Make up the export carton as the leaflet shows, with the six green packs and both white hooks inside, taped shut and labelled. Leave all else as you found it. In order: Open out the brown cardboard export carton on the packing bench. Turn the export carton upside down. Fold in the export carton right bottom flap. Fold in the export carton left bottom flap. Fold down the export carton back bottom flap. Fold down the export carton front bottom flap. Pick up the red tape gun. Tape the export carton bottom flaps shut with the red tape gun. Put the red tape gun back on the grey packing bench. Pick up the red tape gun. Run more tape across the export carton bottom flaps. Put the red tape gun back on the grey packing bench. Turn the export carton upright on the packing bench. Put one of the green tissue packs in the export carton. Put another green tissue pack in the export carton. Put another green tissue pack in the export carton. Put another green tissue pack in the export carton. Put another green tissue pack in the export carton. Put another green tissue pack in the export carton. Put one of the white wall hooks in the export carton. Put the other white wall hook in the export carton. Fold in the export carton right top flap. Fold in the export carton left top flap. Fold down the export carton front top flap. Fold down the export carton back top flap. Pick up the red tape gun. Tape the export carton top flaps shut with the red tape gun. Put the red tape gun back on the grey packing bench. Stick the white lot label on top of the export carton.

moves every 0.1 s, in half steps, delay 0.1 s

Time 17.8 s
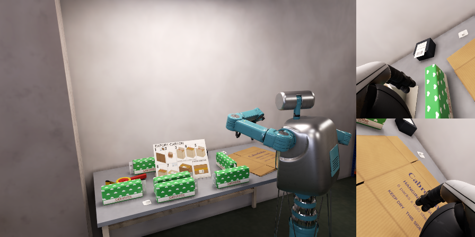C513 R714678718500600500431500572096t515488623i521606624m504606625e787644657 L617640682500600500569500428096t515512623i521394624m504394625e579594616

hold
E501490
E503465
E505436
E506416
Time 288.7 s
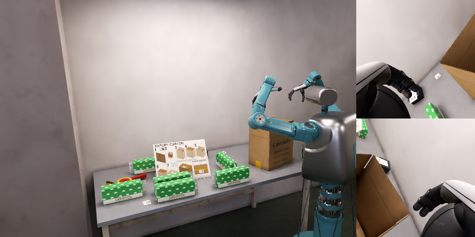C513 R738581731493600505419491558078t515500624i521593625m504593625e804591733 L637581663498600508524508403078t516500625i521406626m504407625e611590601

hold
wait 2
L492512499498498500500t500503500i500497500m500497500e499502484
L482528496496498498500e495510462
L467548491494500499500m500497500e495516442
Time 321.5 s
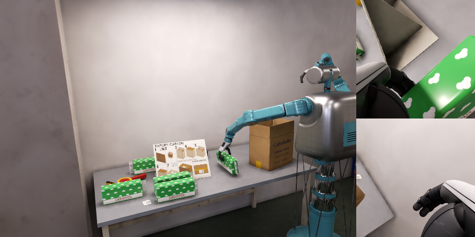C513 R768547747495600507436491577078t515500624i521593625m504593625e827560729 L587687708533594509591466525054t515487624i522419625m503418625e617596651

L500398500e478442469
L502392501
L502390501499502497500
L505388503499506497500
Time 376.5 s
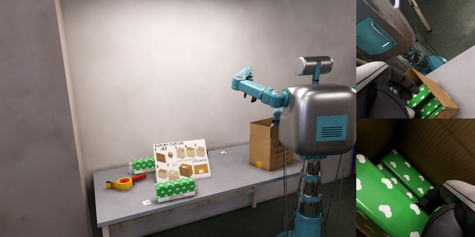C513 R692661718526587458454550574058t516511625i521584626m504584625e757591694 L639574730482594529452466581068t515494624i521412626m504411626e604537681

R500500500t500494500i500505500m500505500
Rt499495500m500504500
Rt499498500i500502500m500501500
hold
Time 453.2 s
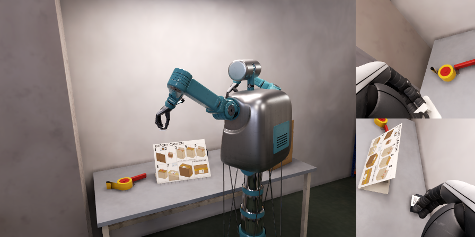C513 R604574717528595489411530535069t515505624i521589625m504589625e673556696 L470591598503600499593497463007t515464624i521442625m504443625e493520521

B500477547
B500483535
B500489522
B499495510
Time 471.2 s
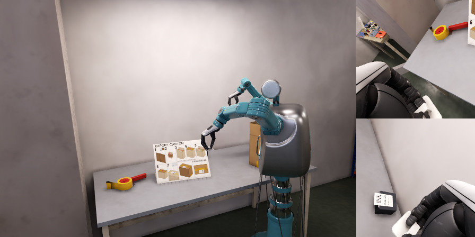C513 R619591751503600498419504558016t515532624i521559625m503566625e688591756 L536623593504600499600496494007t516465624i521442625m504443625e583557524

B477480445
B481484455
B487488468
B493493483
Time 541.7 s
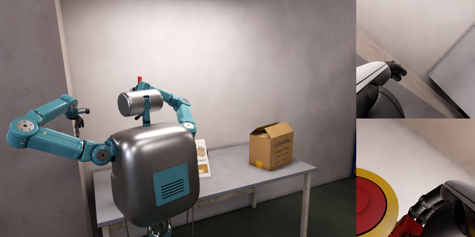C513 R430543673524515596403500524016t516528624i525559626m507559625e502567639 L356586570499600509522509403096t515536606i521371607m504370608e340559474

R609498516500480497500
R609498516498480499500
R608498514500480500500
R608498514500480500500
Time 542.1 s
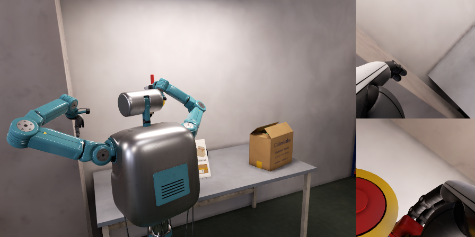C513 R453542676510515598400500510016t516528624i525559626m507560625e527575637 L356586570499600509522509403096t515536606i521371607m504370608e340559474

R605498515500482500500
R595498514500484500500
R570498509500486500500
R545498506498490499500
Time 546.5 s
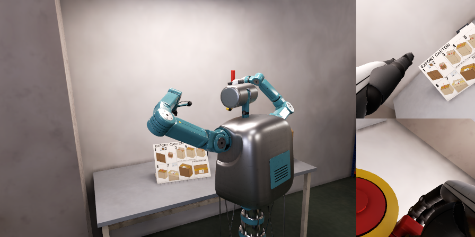C513 R600542703485514598401500485016t516528624i525559626m507560625e676585650 L483586585498600508528509404030t556396575i527357597m504347602e473559489

hold
B498497500
B496492501
B492483501
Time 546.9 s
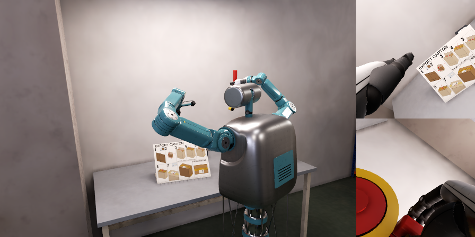C513 R603542704485514598401500485016t516528624i525559626m507560625e680585651 L486586585498600508528509404030t556396575i527357597m504347602e477559489

B488476502
B484470502
B482464503
B479458503
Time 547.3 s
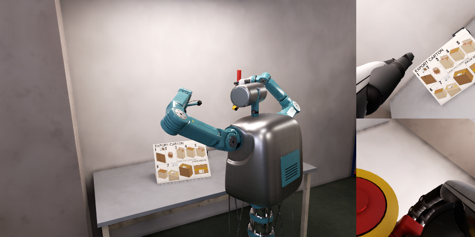C513 R613542706485514598401500485016t516528624i525559626m507560625e690585653 L497586586498600508529509405030t556396575i527357597m504347602e488559490

B477453504
B475449504
B473446505
Rt499526490m500493497 B471443505
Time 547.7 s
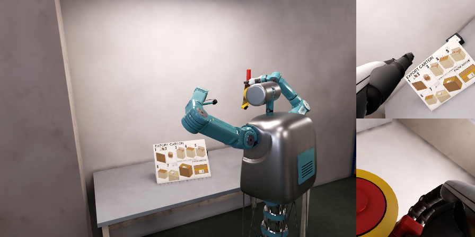C513 R634542710484514598401500483016t516528624i525559626m507560625e711585659 L519586589498600508530509405030t556396575i527357597m504347602e511559493

B470440505
B469439505
B469438505
B469438505
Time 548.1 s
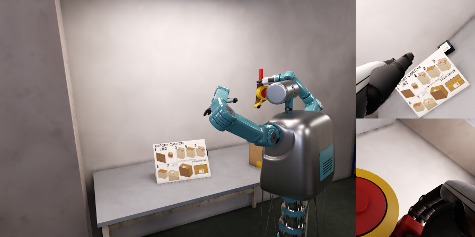C513 R661542716482514597402500482016t516529624i525560626m508561625e739585666 L548586593498600508531509405030t556396575i527357597m504347602e541559497

B470439505
B471441505
B472444505
B473447504
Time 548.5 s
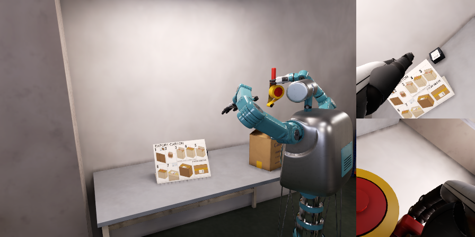C513 R688542722480514597402500480016t516529624i525560626m508561625e767585673 L577586598497600508533509406030t556396575i527357597m504347602e572559502

B475451504
B478455504
B480460503
B483466502
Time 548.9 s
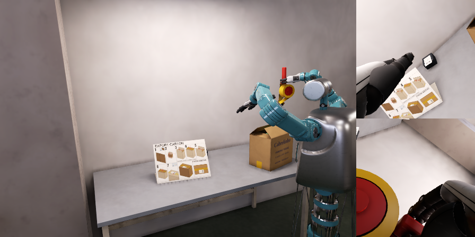C513 R711542728479514597402500479016t516529624i525560626m508561625e790585680 L601586602497600508534509406030t556396575i527357597m504347602e597559506

B486473502
B490479502
B493486502
B496493501
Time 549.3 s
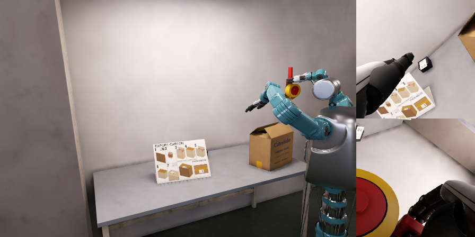C513 R724542731478514597402500478016t516529624i525560626m508561625e803585684 L615586605497600508534509407030t556396575i527357597m504347602e611559508

hold
hold
hold
hold
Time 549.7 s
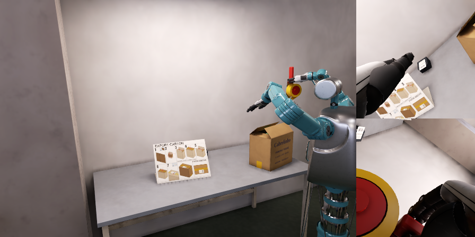C513 R725542731478514597402500478016t516529624i525560626m508561625e805585684 L616586605497600508535509407030t556396575i527357597m504347602e613559509

hold
hold
hold
Rt500525491i496485495m498491497
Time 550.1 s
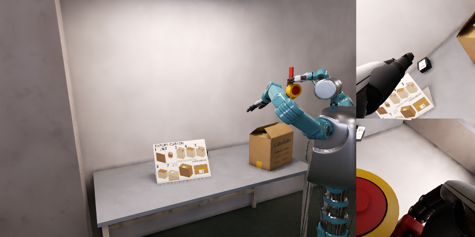C513 R725542732478514597402500478016t516529624i525560626m508561625e805585684 L617586605497600508535509407030t556396575i527357597m504347602e613559509

hold
hold
hold
R500506500t500524491m500490495e496510504 L500508500e504502499
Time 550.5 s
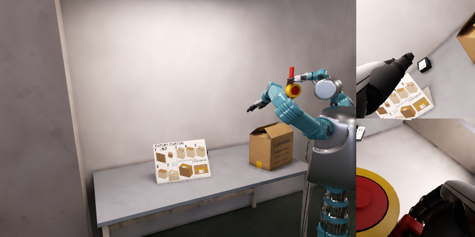C513 R725542732478514597402500478016t516530624i524561626m506561626e805585684 L617586605497600508535509407030t556396575i527357597m504347602e613559509

R499520501e490526509 L499520501e506510497
R497534503e487542512 L499534501e504524499
R497544503e491548511 L499544501e504534499
R499552501e494554508 L499554501e501542499
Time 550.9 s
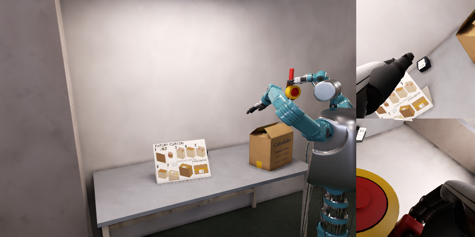C513 R725546732478515597402500478016t516529624i524561626m507561625e804590686 L616590605497600508535509407030t556396575i527357597m504347602e614561508

R500550500499500499500e494552508 L500552500499500499500e499544501
R500546500e494550508 L499548499e496546501
R499538499e491546511 L499540499e497542500
R499538499e492544510 L500540500e499540501
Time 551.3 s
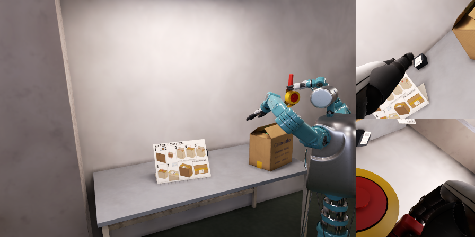C513 R724557732478515596402500478016t516529624i524561626m507560625e803601687 L616601606498600508535508407030t556396575i527357597m504347602e614571508

R499538499e492546510 L500540500e497544503
R500542500e491550511 L500542500e496548501
R500542500e491550511 L499544499e496548501
R501540499e492548510 L501542499e496546501
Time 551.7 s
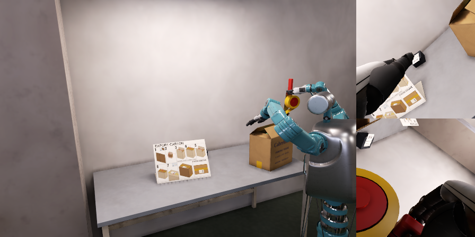C513 R724566732478515596402500478016t516529624i524561626m507560625e802611689 L616610606498600508535508407030t556396575i527357597m504347602e613580509

R503538497e492546510 L501540499e496546501
R500538497e491546511 L501538499e496546501
R500534497e485546516 L500534497e497546500
R503522497e475542523 L502526496501500501500e500538500
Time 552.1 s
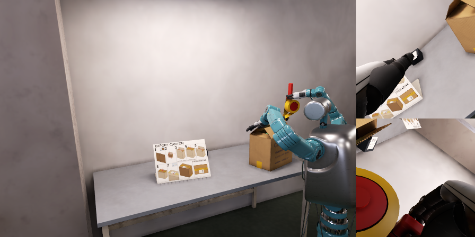C513 R724575732478515596402500478016t516529624i524561626m507560625e800621691 L616619606498600508535508407030t556396575i527357597m504347602e612591509

R504508496503500500500e482526516 Le504520499
Re494510505
R502496496
hold
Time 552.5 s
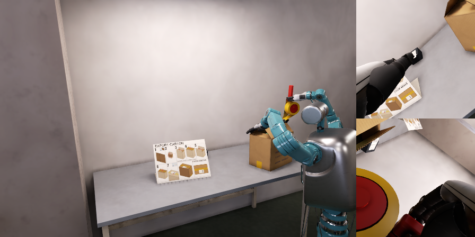C513 R725578732478514597402500478016t516529624i524561626m507560625e797627694 L616622605497600509535509407030t556396575i527357597m504347602e613596509

L500502500
hold
E488495
E462482
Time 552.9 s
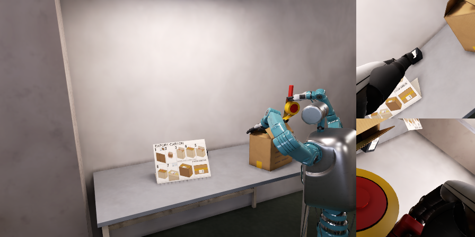C513 R725578732478514597402500478016t516529624i524561626m507560625e797627694 L617622605497600508535509407030t556396575i527357597m504347602e613596509

R500500500 E428466
Rt498524491m499491496 E399452
E384444
E386445
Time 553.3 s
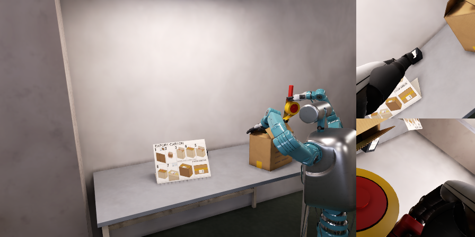C513 R725578732478514597402500478016t516529624i524561626m507560625e797627694 L617622605497600508535509407030t556396575i527357597m504347602e613596509

E405454
E438470
hold
hold
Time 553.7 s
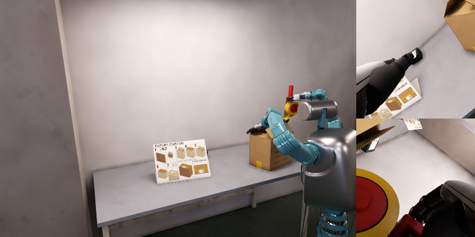C513 R725578732478514597402500478016t516530624i524561626m507561625e797627694 L617622605497600508535509407030t556396575i527357597m504347602e613596509

hold
hold
hold
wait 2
Re487506509
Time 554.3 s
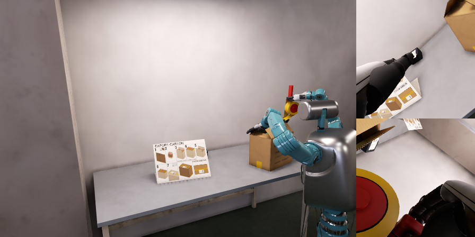C513 R725578732478514597402500478016t516530624i524561626m507561625e797627694 L617622605497600508535509407030t556396575i527357597m504347602e613596509

Re466516523
Re449520531
Re443524533
Re435520532
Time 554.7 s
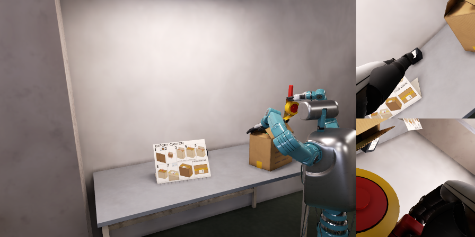C513 R725578732478514597403500478016t516530624i524561626m507561625e791630698 L617622605497600508535509407030t556396575i527357597m504347602e613596509

Re431518530
Re446512521
hold
hold
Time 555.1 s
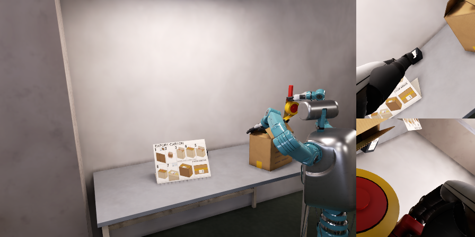C513 R725578732478514596403500478016t516530624i524561626m507561625e778634704 L617622605497600508535509407030t556396575i527357597m504347602e613596509

hold
L498500500
L496498500502498498500
L490494499506496497500
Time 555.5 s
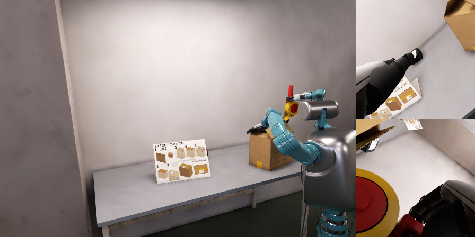C513 R725578732478514597402500478016t516530624i524561626m507561625e777634704 L617622605497600508535509407030t556396575i527357597m504347602e613596509

L484488498513496493500
L476484498517494490500
L470480499519490488500e489540487
L466478501523490486500e489544487
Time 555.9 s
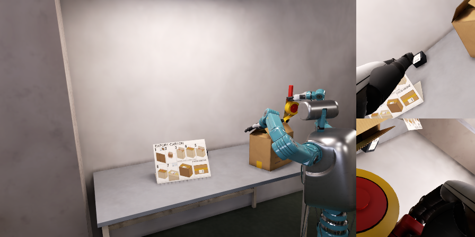C513 R725578732478514597402500478016t516530624i524561626m507561625e777634704 L613620605502599517538515409030t556396575i527357597m504347602e610602507

L464476501526490482500e483556490
L458478502528490481500e476568498
L455480508530490479500e471576509
L456480514533492475500e470578517
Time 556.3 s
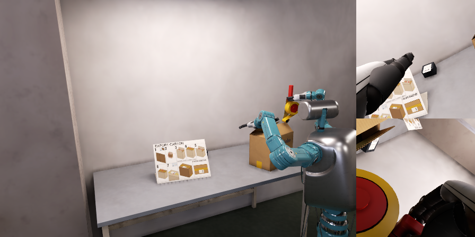C513 R725578732478514597402500478016t516530624i524561626m507561625e777634704 L606615606512593536548526416030t556396575i527357597m504347602e607614505

L458482520533496473500e469582527
L463484531533500473500e463582547
Rt498523491 L468488545529502471500e462578561
L478486560527506470500e460572583
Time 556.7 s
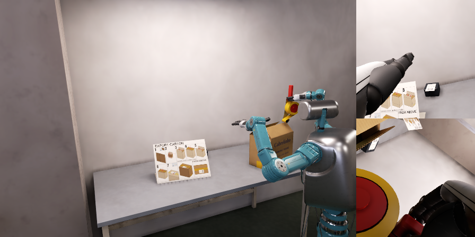C513 R725578732478514597402500478016t516530624i524561626m507561625e777634704 L597610611528577557557535425030t556396575i527357597m504347602e600631511

L489488577525508472500e463562595
L501492595519512474500e468550607
L516498610512514477500e473534620
R500498500500500500500 L534506626506514482500e482522629
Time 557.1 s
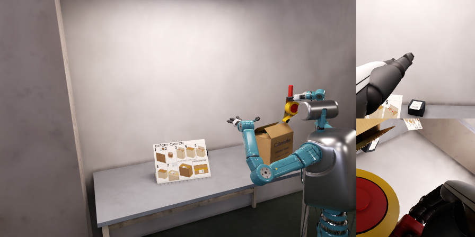C513 R725578732478514597402500478016t515529624i524560626m507561625e778634704 L595607628546558567559535428030t556396575i527357597m504347602e591645532

L553516640497514488500e491508634
L573524646490512495500e501492635
R502500498 L592532647487512505500e511482634
L607536643485510513500e524472631
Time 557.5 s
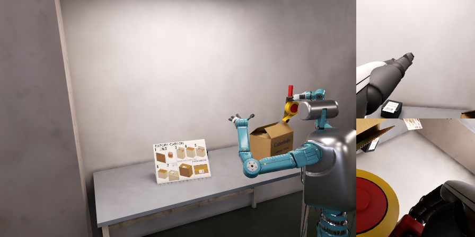C513 R725578732478514597402500478016t515529624i524560626m507561625e778634704 L606610657559555560554528421030t556396575i527357597m504347602e589646561

L618538632484508519500e534462624
L626538614485506527500e544456613
Re492502503 L627540600489506531500e550452603
L622540586491504535500e556450592
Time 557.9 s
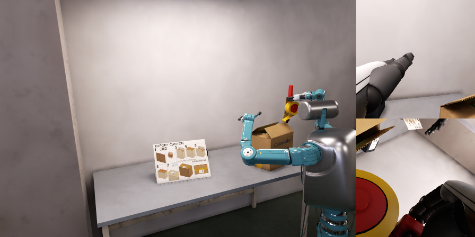C513 R725578732478514597402500478016t515529624i524560626m507561625e778634703 L631619686555569547544525414030t556396575i527357597m504347602e596638588

L612538571494502538500e559450580
L601534558498502540500e560454568
L590532547500502538500e559454556
L577530537503500536500e556458545
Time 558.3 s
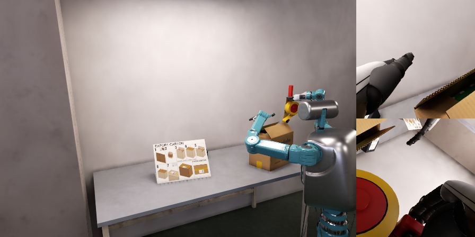C513 R725578732478514597402500478016t515529624i524560626m507561625e777634704 L655627702535584542533530411030t556396575i527357597m504347602e608627606

L563524530503500534500e553464537
L552520525503502530500e547472531
L540516520506502525500e538478522
L529510513506500519500e529482515
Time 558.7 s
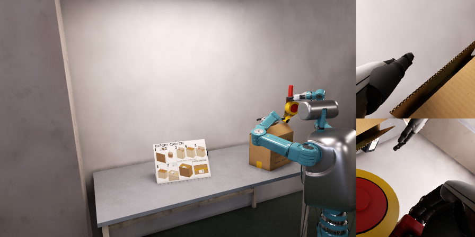C513 R725578732478514597402500478016t515529624i524560626m507561625e777634704 L668633710513590542524539411030t556396575i527357597m504347602e620619615

L519506508505500515500
L512504505501500508500
hold
L500500498
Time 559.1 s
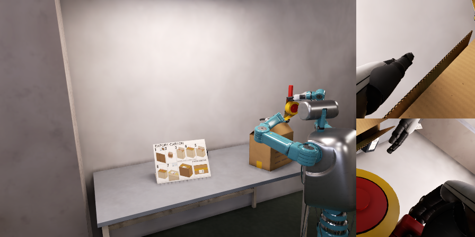C513 R725578732478514597402500478016t515529624i524560626m507561625e777634704 L673635712503589545519543412030t556396575i527357597m504347602e625616617

hold
hold
R507500509500498502500 Le500490498
R516502522500494504500
